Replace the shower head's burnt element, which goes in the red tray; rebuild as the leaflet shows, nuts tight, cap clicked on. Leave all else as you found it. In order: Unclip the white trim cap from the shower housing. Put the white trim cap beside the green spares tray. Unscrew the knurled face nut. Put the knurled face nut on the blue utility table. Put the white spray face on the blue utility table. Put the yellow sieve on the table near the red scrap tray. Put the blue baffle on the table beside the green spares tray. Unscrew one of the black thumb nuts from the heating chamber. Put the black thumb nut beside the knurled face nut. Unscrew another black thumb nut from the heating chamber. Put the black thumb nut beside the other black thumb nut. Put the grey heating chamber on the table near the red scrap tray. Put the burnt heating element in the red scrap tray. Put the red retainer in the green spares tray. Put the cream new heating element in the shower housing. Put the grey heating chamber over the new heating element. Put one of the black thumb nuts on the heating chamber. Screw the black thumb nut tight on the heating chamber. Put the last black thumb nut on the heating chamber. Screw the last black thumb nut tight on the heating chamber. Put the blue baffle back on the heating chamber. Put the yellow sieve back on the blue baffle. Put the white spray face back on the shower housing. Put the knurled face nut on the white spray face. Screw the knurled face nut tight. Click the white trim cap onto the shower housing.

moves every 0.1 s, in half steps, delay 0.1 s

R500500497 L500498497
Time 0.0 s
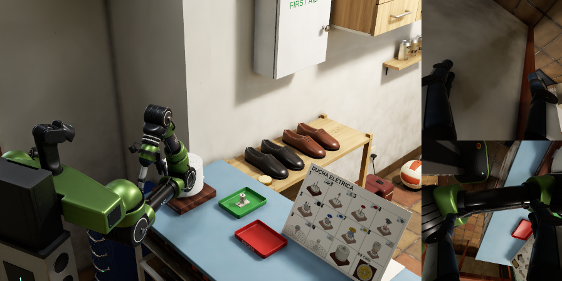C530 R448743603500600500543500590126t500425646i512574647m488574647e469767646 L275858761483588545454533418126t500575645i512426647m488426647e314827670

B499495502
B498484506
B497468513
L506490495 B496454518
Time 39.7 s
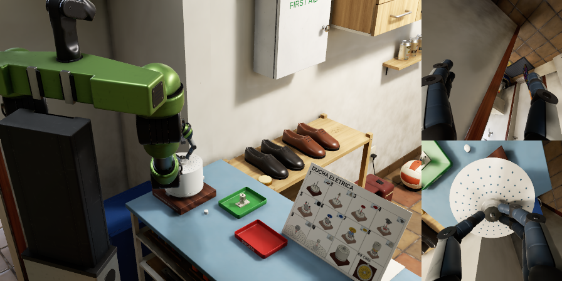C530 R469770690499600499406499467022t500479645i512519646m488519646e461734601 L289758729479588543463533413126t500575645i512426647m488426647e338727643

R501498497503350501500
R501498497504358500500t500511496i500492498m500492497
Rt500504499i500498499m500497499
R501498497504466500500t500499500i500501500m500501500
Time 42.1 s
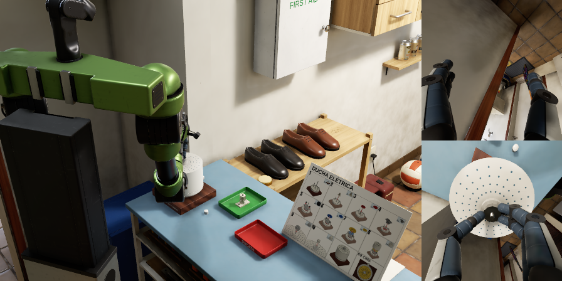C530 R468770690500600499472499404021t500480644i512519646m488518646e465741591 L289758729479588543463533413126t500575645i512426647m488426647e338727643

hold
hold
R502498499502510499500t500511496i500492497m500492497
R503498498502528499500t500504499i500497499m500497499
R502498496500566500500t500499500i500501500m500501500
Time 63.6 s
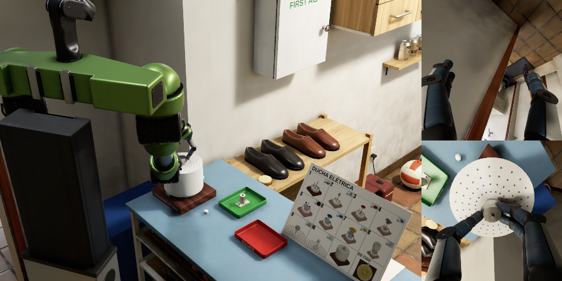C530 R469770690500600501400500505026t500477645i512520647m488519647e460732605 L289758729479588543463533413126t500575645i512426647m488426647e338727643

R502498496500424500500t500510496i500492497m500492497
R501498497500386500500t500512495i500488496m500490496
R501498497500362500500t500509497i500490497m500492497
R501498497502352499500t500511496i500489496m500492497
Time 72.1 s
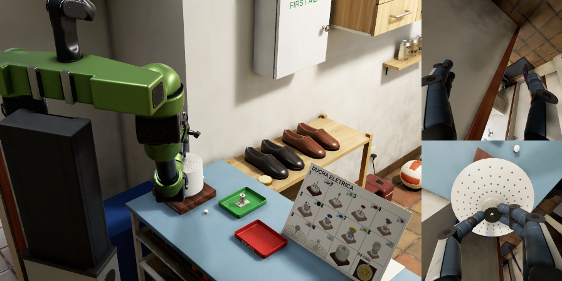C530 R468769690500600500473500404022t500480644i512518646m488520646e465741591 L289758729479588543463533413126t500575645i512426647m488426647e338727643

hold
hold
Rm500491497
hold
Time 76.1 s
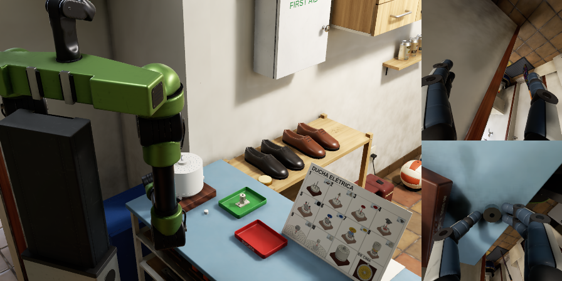C530 R449816646496600499473498404037t500472645i512526646m488526647e467751546 L289758729479588543463533413126t500575645i512426647m488426647e338727643

Rt500496501
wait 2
R502478499t500491500i500507500m500507500
R502452499t500490500
R505414504500502500500t500495500
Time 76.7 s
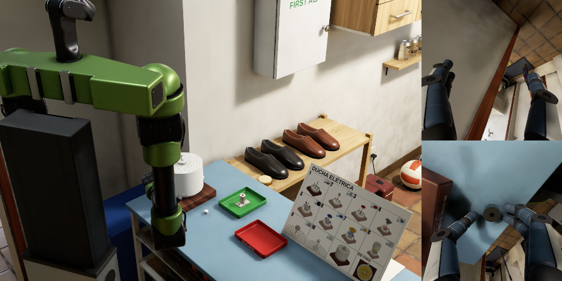C530 R449815646497600499473499404047t500465646i512529646m488529647e467751545 L289758729479588543463533413126t500575645i512426647m488426647e338727643

R508388509500504500500t500501500
R512370519499506498500t500504500
R514364527499508498500
R515362533501510497500
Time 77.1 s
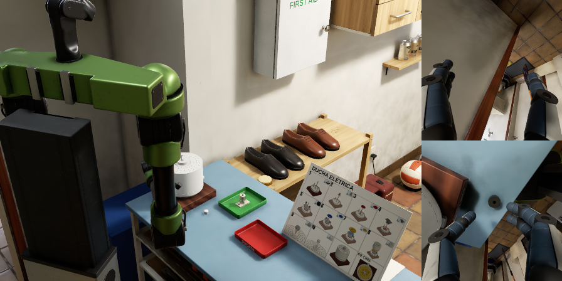C530 R450798648497600500471499404053t500464646i512534646m488533647e466751547 L289758729479588543463533413126t500575645i512426647m488426647e338727643

R518362536501510497500
R522364543501510497500
R524368551499510498500
R532382567499510498500
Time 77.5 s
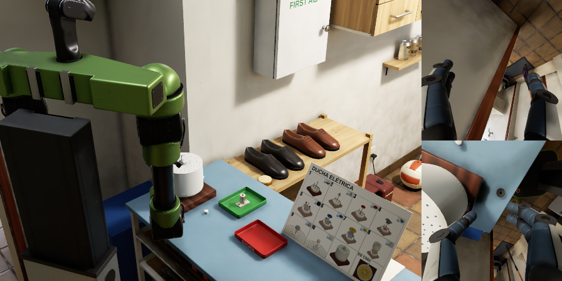C530 R453777654498600500466500406052t500465646i512534646m488533647e464751556 L289758729479588543463533413126t500575645i512426647m488426647e338727643

R538400585499510498500
R550430603501510497500
R554454615501510497500
R555476616501510497500
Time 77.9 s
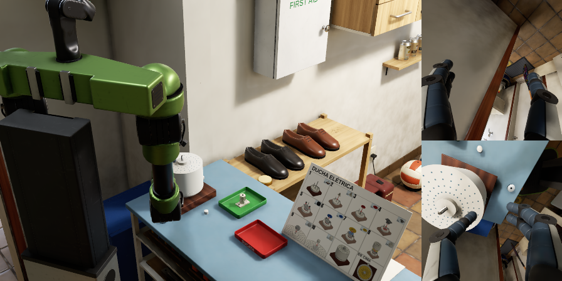C530 R459763668499600500461499408052t500465646i512534646m488533647e462748574 L289758729479588543463533413126t500575645i512426647m488426647e338727643

R552488611
R543494593502506499500
R535498572
R522498543
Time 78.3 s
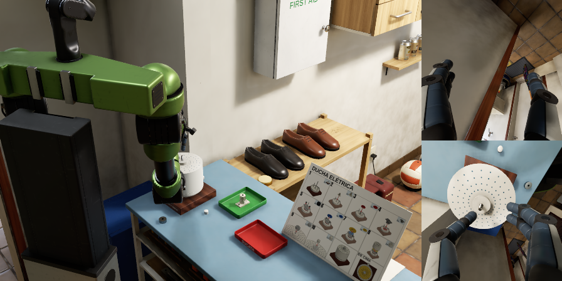C530 R467761685500600499457499410052t500465646i512534646m488533647e463741590 L289758729479588543463533413126t500575645i512426647m488426647e338727643

hold
hold
R502500499
hold
hold
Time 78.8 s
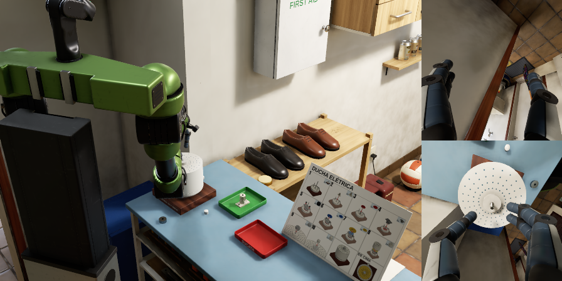C530 R469760690500600500457500410052t500465646i512534646m488533647e464739594 L289758729479588543463533413126t500575645i512426647m488426647e338727643

R502520499
R502540499
R501554497
R501554497
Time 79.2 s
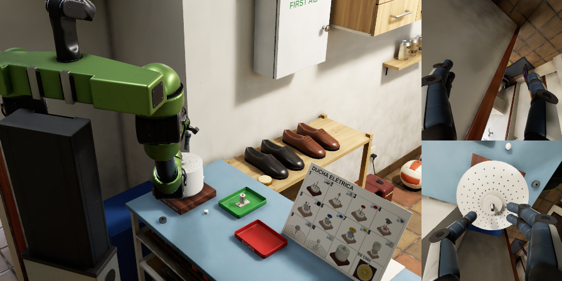C530 R469764690500600500457500410052t500465646i512534646m488533647e464739593 L289758729479588543463533413126t500575645i512426647m488426647e338727643

R501544497
R501534497
R501526497
R501520497
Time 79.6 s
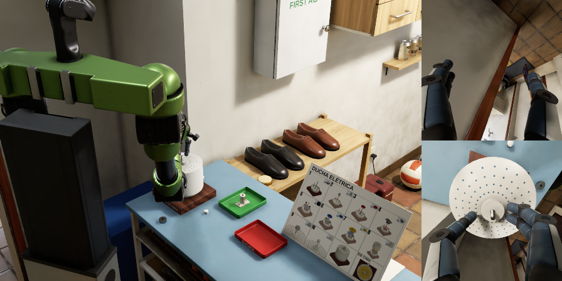C530 R468771690500600500457500410052t500465646i512534646m488533647e464741591 L289758729479588543463533413126t500575645i512426647m488426647e338727643

R501514497
R502510496
hold
hold
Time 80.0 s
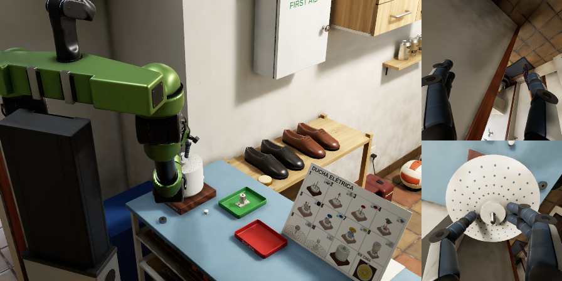C530 R468773690500600500457500410052t500465646i512534646m488534646e464741590 L289758729479588543463533413126t500575645i512426647m488426647e338727643

hold
Rt500505500i500495500m500495500
hold
Rt500505500
Rt500505500i500496500m500495500
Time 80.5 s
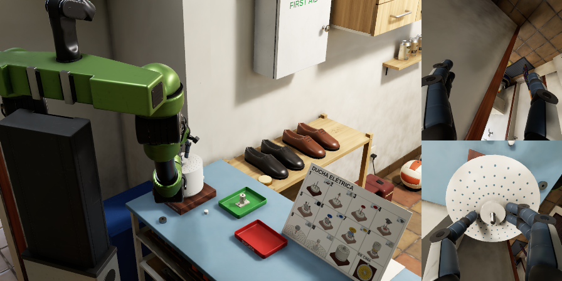C530 R468773690500600500457500410047t500467646i512531646m488532646e464741590 L289758729479588543463533413126t500575645i512426647m488426647e338727643

Rt500505500i500496500m500495500
R501504497t500505500i500496500
Rt500505500i500501500m500495500
Rt500505500i500501500m500501500
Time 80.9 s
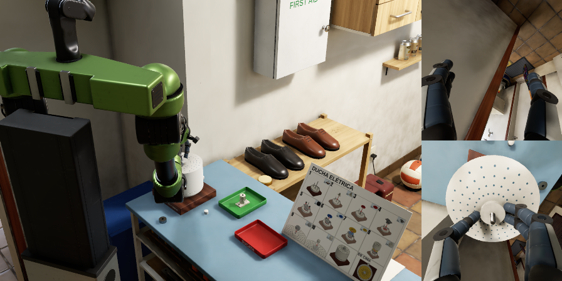C530 R468773690500600500457500410039t500472646i512528646m488528646e464741590 L289758729479588543463533413126t500575645i512426647m488426647e338727643

Rt500501500i500500501m500499500
Rt500506498i500494499m500495499
Rt500511496i500488498m500489498
Rt500516494i500485496m500486496
hold
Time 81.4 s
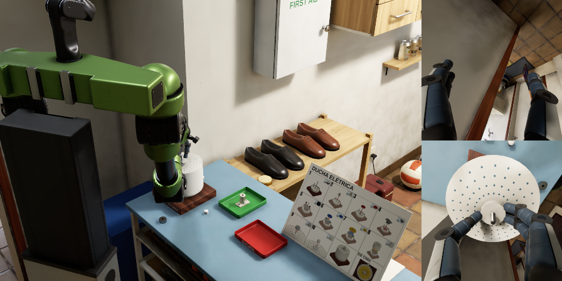C530 R468773690500600500457500410035t500475645i512528646m488527646e464741590 L289758729479588543463533413126t500575645i512426647m488426647e338727643

R502502496m500487497
R502500496t500514496
R502498496
hold
R501496497
R501494497
R501490497
R501480497
R501464497
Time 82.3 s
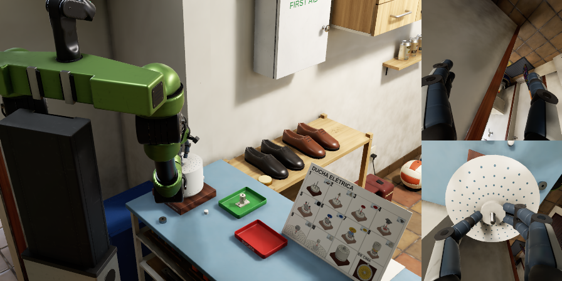C530 R468773690500600500457500410034t500475645i512527646m488527646e464741590 L289758729479588543463533413126t500575645i512426647m488426647e338727643

R501444497
R501420497
R502400496
R502384496
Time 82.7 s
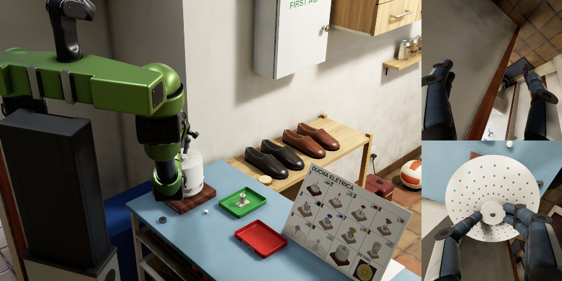C530 R468766690500600500456500410034t500475645i512527646m488526646e464740592 L289758729479588543463533413126t500575645i512426647m488426647e338727643

R502380496
R501380497
R501392497
R501406497
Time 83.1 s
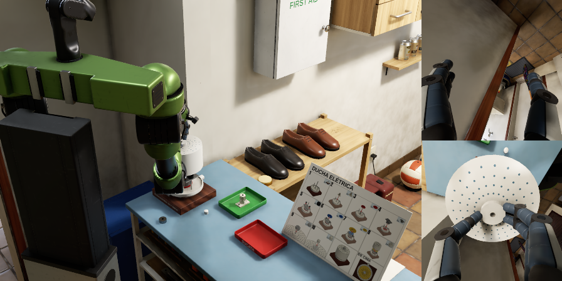C530 R468749690500600501457501410034t500475645i512527646m488526646e464736598 L289758729479588543463533413126t500575645i512426647m488426647e338727643

R502432496
R502458496
hold
hold
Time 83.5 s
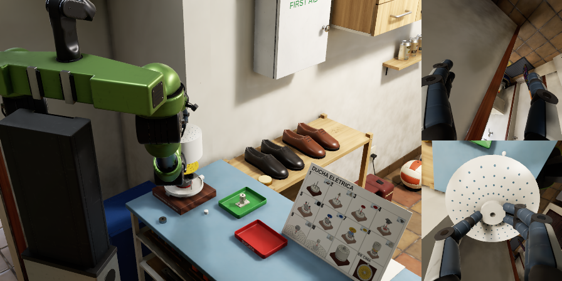C530 R468737690500600500457500410034t500475645i512527646m488526646e464733604 L289758729479588543463533413126t500575645i512426647m488426647e338727643

hold
hold
R513494483
R526492465500502500500
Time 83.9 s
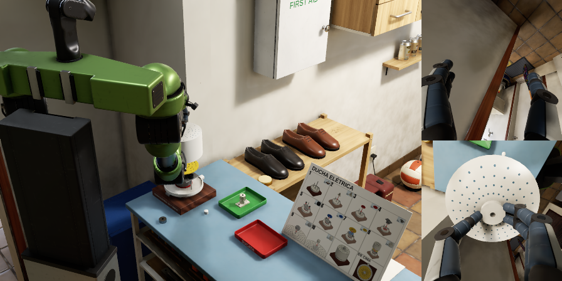C530 R469736690500600500457500410034t500475645i512527646m488526646e464732604 L289758729479588543463533413126t500575645i512426647m488426647e338727643

R546486441
R564484421500504500500
R576486402500506500500
R577494389498506501500
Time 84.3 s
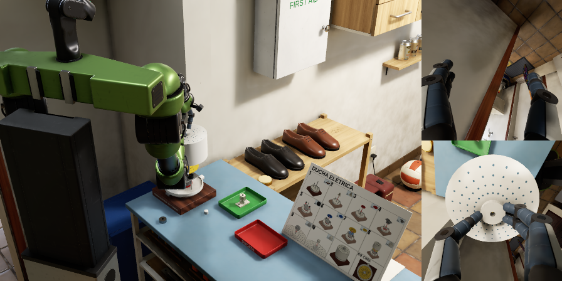C530 R475734681500600501455501411034t500475645i512527646m488525646e466735601 L289758729479588543463533413126t500575645i512426647m488426647e338727643

R567516384498508501500
R552540383498508501500
R531568390498510501500
R510590398498510501500
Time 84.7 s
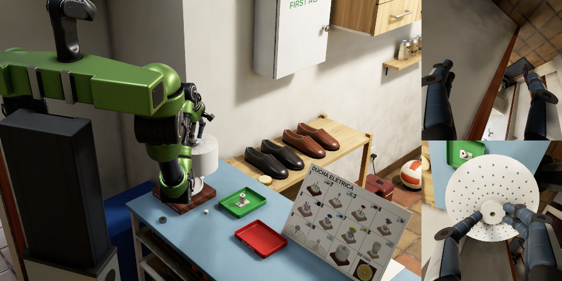C530 R485737664499600500452500412034t500475645i512527646m488525646e470741589 L289758729479588543463533413126t500575645i512426647m488426647e338727643

R494604407499510498500
R485612415499508498500
R482614417500508500500
R481616420498508501500
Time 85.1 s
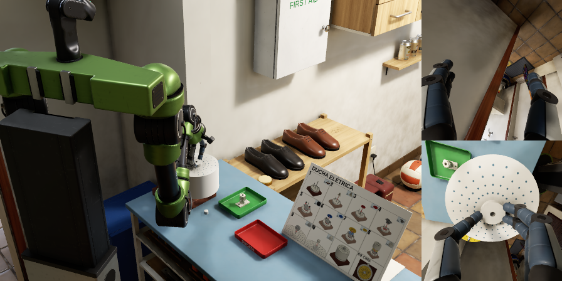C530 R485754650500600500447500415034t500475645i512527646m488525646e468749569 L289758729479588543463533413126t500575645i512426647m488426647e338727643

R482618422498508501500
R483618426500508500500
R484614437500508500500
R487604449
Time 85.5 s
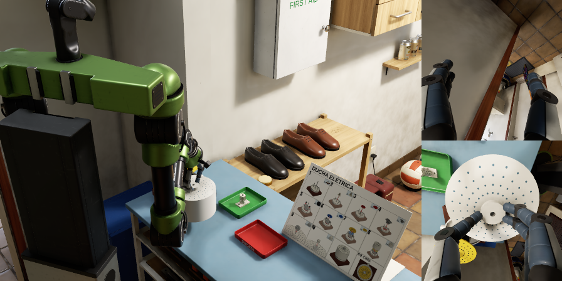C530 R482772639499600499444499417034t500475645i512527646m488525646e466751548 L289758729479588543463533413126t500575645i512426647m488426647e338727643

R492586465
R495568477
R497550488
R500536493
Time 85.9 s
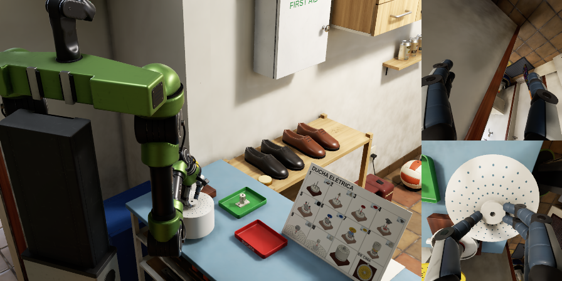C530 R480786633499600499442499419034t500475645i512527646m488525646e465751536 L289758729479588543463533413126t500575645i512426647m488426647e338727643

R501524497
R501518497t500511497i500490498m500491498
R501512497t500504499i500496499m500497499
Rt500499500i500501500m500501500
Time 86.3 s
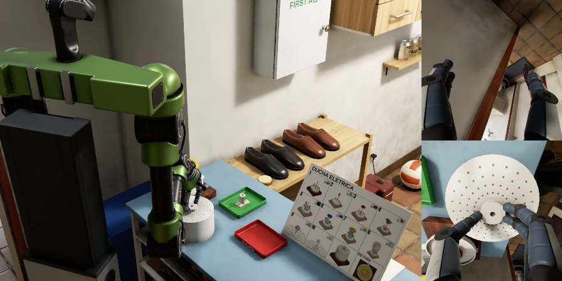C530 R480791633499600499442499419034t500475645i512527646m488526646e465750534 L289758729479588543463533413126t500575645i512426647m488426647e338727643

Rt500498500i500502500m500502500
Rt500497500i500503500m500503500
Rt500496500i500504500m500504500
Rt500492500i500506500m500507500
Rt500490500i500503500
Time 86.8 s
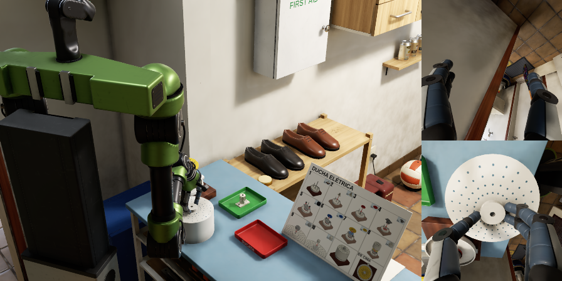C530 R480791633499600499442499419041t500472645i512531646m488529646e465750534 L289758729479588543463533413126t500575645i512426647m488426647e338727643

Rt500491500
Rt500493501m500503500
hold
Rt500498500m500500501
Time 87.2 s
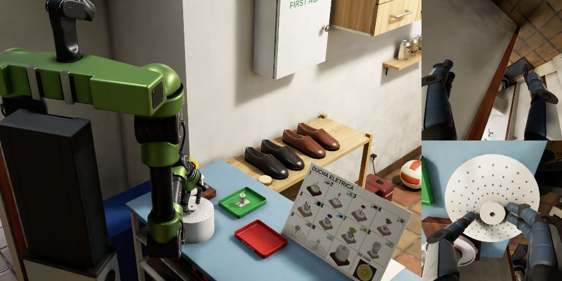C530 R480791633499600499442499419055t500462645i512534646m488534646e465750534 L289758729479588543463533413126t500575645i512426647m488426647e338727643

Rt500507500i500495500m500495500
Rt500514498i500490499m500489499
Rt500518497i500488498m500486498
Rt500498500i500504500m500503500
Rt500491502i500508501m500508501
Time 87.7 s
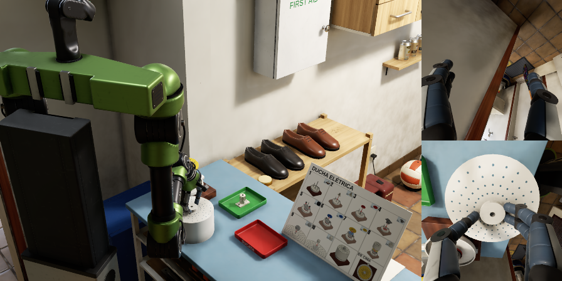C530 R480791633499600499442499419037t500473644i512527646m488527646e465750534 L289758729479588543463533413126t500575645i512426647m488426647e338727643

Rt500490502i500509501m500510501
Rt500492502i500504501
R501492497t500494501i500501500m500502500
R502472499i500499500m500499500
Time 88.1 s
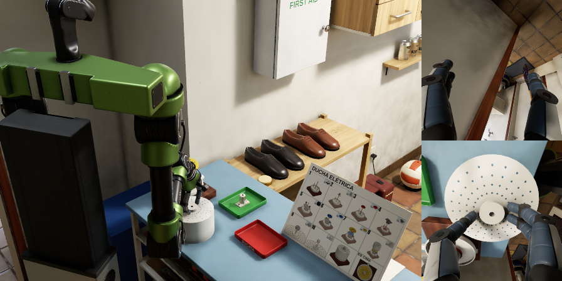C530 R480791633499600500442499419053t500465646i512535647m488535647e465750534 L289758729479588543463533413126t500575645i512426647m488426647e338727643

R500448507t500498500m500499500
R496422528t500502499
R489414554t500503499
R484420580
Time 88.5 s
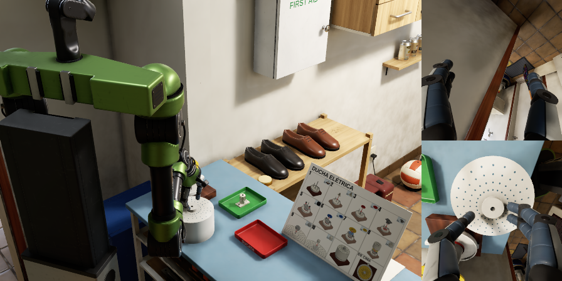C530 R480785634499600500442499419056t500462646i512534647m488535647e465751536 L289758729479588543463533413126t500575645i512426647m488426647e338727643

R479434602500502500500t500507500i500495500m500495500
R477446615t500511500
R477452622t500507500i500495500m500495500
R475456623t500505500i500495500m500495500
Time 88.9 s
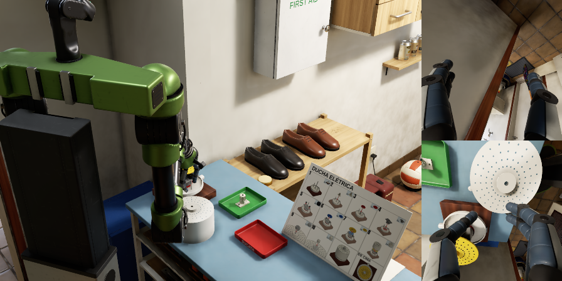C530 R477774649500600499442499419046t500468646i512531647m488532647e466751555 L289758729479588543463533413126t500575645i512426647m488426647e338727643

R475456623t500503500i500495500m500495500
R475458623t500502500i500499500m500499500
R476458621502500499500t500507498i500495499m500495499
R478462612t500502499i500498499m500498499
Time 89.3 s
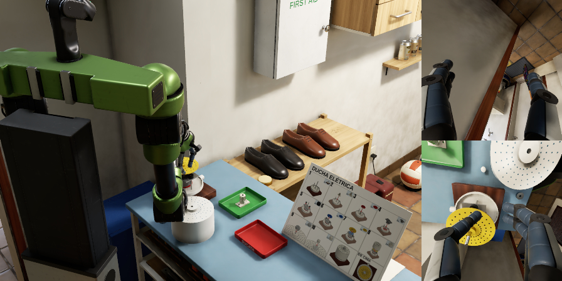C530 R473767669499600499441499419036t500474645i512527647m488527647e465747576 L289758729478588543463533413126t500575645i512426647m488426647e338727643

R479466600t500507498i500493498m500493498
R483472579t500497501i500500501m500499500
R488478557i500501501
Rm500502501
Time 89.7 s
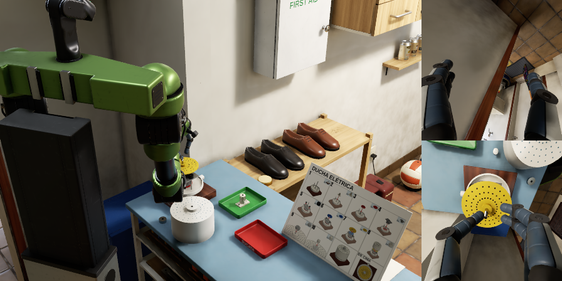C530 R469762686500600499441499419027t500479644i512522646m488522645e464740592 L289758729479588543463533413126t500575645i512426647m488426647e338727643

Ri500501500
R501496502
hold
hold
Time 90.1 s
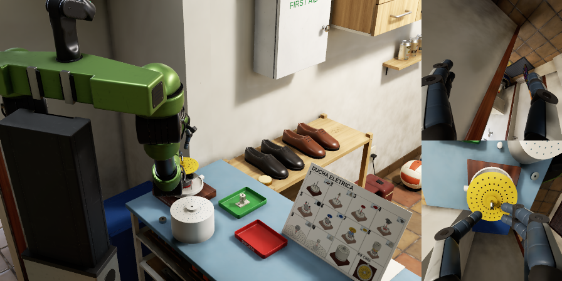C530 R468761690500600500441500419033t500474645i512524647m488524646e463738596 L289758729479588543463533413126t500575645i512426647m488426647e338727643

R502524499
R502548499
R503568498
R503568498
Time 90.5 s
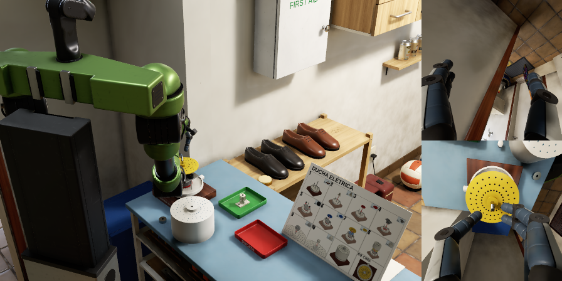C530 R468765690500600500441500419033t500474645i512525647m488524646e463738595 L289758729479588543463533413126t500575645i512426647m488426647e338727643

R502558496
R502546496
R501534497
R501524497
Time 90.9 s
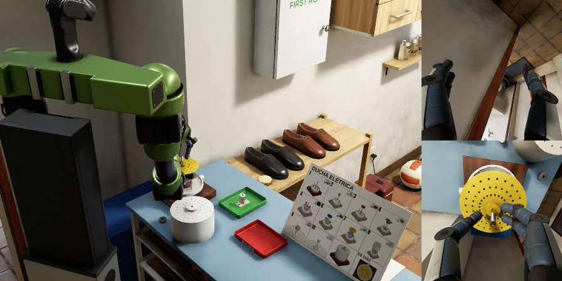C530 R469774690500600500441500419033t500474645i512525647m488524646e463740592 L289758729479588543463533413126t500575645i512426647m488426647e338727643

R501516497
R501512497
hold
hold
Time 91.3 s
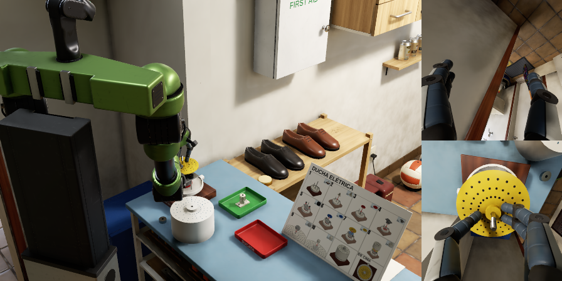C530 R469777690500600500441500419033t500474645i512525646m488524646e463740591 L289758729479588543463533413126t500575645i512426647m488426647e338727643

hold
Rt500504500i500495500m500496500
hold
Rm500496500
Rt500504500i500495500m500496500
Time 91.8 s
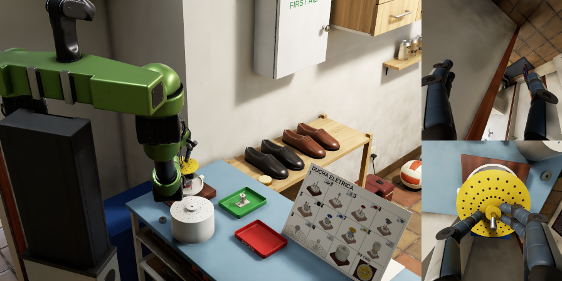C530 R469777690500600500441500419027t500477645i512521646m488521646e463740591 L289758729479588543463533413126t500575645i512426647m488426647e338727643

Rt500504500i500501500m500496500
Rt500504500i500501500m500496500
Rt500504500i500501500m500496500
Rt500504500m500501500
Rt500500501m500499500
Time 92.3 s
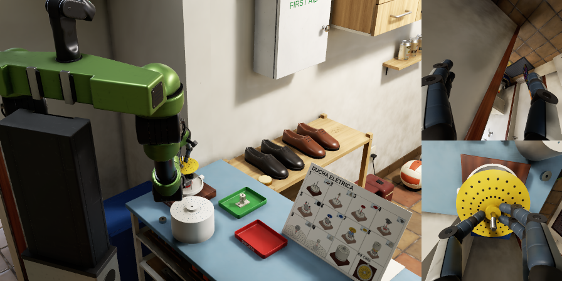C530 R469777690500600500441500419021t500481645i512521646m488518647e463740591 L289758729479588543463533413126t500575645i512426647m488426647e338727643

R502502496t500504498i500496499m500495498
Rt500509496i500491498m500490497
Rt500513494i500489496m500488496
Rt500512495i500490497
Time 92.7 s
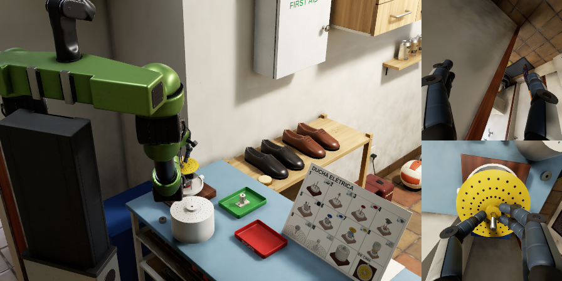C530 R469777690500600500441500419019t500483645i512520646m488517646e463740591 L289758729479588543463533413126t500575645i512426647m488426647e338727643

R502498496
hold
R501496497
R501494497
hold
R501492497
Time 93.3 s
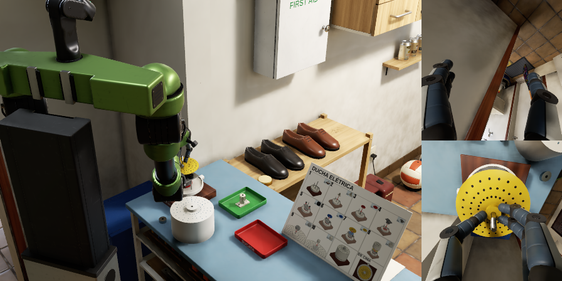C530 R469777690500600500441500419018t500484644i512520646m488517646e463741591 L289758729479588543463533413126t500575645i512426647m488426647e338727643

R501490497
R501482497
R501470497
R502454496
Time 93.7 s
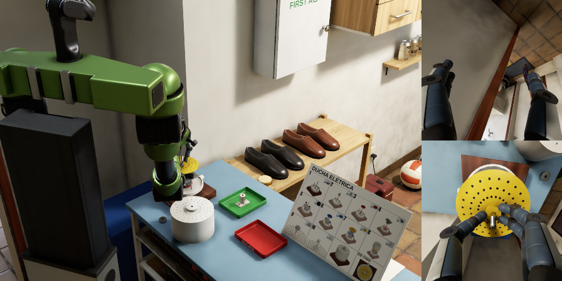C530 R469776690500600500441500419018t500484644i512520646m488517646e463740592 L289758729479588543463533413126t500575645i512426647m488426647e338727643

R502438496
R502430496
R502430499
R501446497
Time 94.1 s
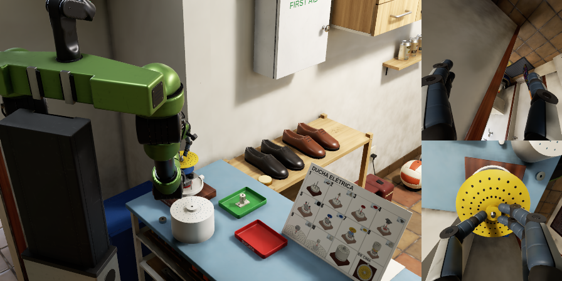C530 R469768690500600500441500419018t500484644i512520646m488517646e463739593 L289758729479588543463533413126t500575645i512426647m488426647e338727643

R501466497
hold
hold
hold
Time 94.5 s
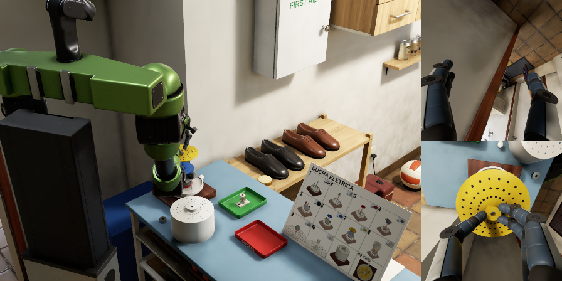C530 R469761690500600500441500419018t500484644i512520646m488517646e463738596 L289758729479588543463533413126t500575645i512426647m488426647e338727643

hold
R511494479500502500500
R519488458500506500500
R534478425500514500500
R543470398500522500500
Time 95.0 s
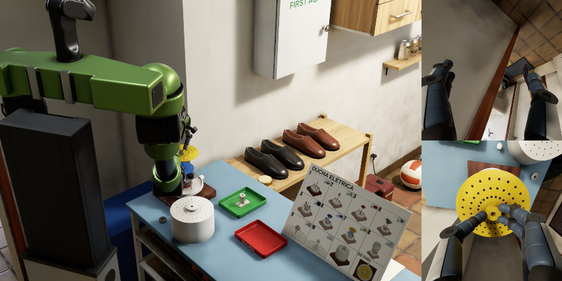C530 R470760688500600500441500420018t500484644i512520646m488517646e464739594 L289758729479588543463533413126t500575645i512426647m488426647e338727643

R554466378500528500500
R556464367502534499500
R558464361502538499500
R559462360504540500500
